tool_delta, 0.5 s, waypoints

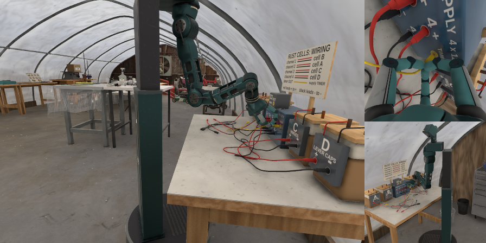R 433 226 830, 66 72 -22, 25 -49 -83, 1, tips 0 -11 137, 5 3 134, -9 5 137. Base. Camera 327, 1 25 97, 100 -2 0

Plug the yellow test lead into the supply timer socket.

R512507513500500500499t500508495i492496495m511493492 B500500500
